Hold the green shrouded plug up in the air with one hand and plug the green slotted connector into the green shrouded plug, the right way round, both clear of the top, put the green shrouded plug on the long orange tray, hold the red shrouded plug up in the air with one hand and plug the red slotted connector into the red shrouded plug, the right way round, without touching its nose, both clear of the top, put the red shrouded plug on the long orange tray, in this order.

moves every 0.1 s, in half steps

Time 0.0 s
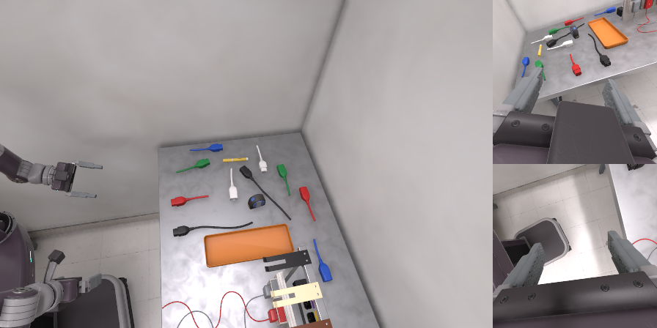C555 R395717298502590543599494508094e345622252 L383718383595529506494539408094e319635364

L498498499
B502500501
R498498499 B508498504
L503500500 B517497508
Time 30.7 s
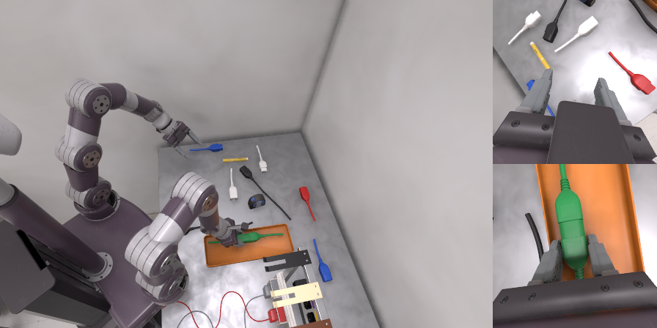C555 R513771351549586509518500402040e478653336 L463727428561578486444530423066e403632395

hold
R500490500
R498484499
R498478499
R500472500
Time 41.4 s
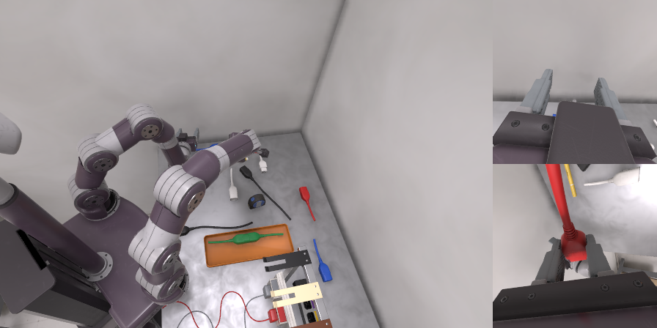C555 R500700409480583552501553415034e473631326 L451736463501529596599486503066e434654396

R536458512512506494500e503498500 L476522495475470496500e498488496
R536456509512506494500e505496494 L475520494474470495500e497492498
R537458508510508493500e501500496 L473522492472472494500e494486505
R536456509512508491500e504496495 L473520492472472494500e495490504
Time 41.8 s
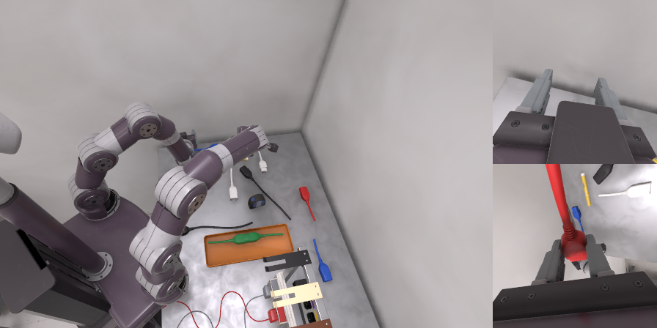C555 R508691412487580559499559420034e474631324 L446741462483547587595485527066e433651396

R536458509512508491500e502498497 L472522491472472494500e492490511
R536458509509508492500e506498499 L473522490472474494500e494494508
R536458509509508492500e504502501 L474522488470476493500e488492516
R537458510510508493500 L472522487470474493500
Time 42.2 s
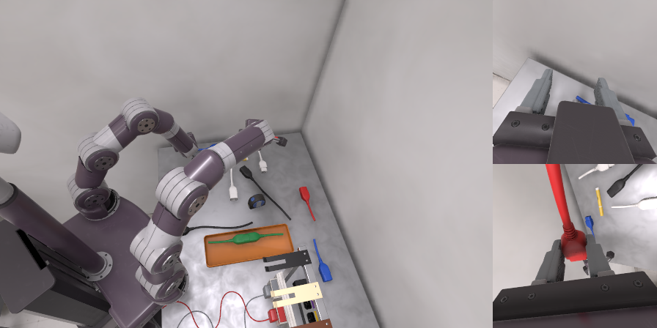C555 R516682414495576565499565424034e475630324 L441747460470565570587489548066e431649398

R537458510512506491500 L472522484470476493500
R536456509510506490500 L472522484470476490500
R536456509509508492500 L473520482471476488500
R534458508510508493500 L473520482471476488500
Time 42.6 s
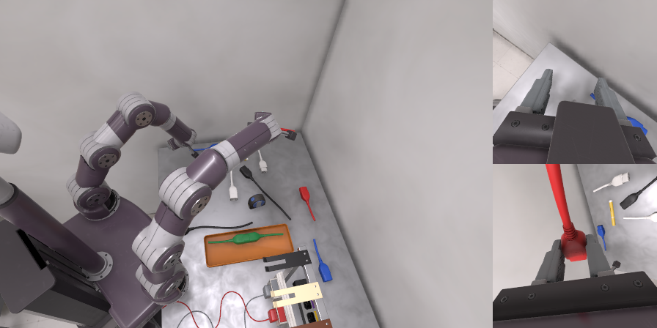C555 R524673416503571570499570429034e477631324 L435752457464580548577495564066e428648403

R528468506509506494500 L478516486476482492500
R518476503506504495500 L486508489485488494500
R507488500 L492502494492494497500
hold
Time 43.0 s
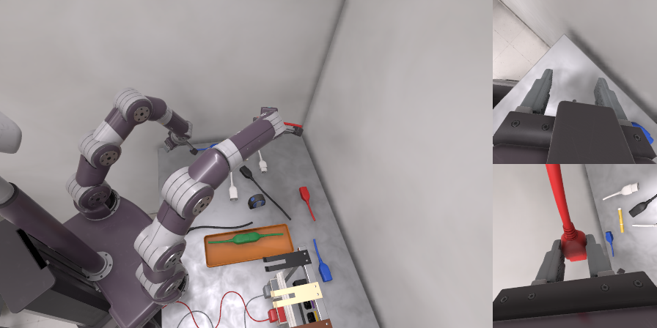C555 R529668418507568573499573432034e478631324 L432754455465587534570500572066e425648406

hold
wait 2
B500500499
B502497493
B505491482
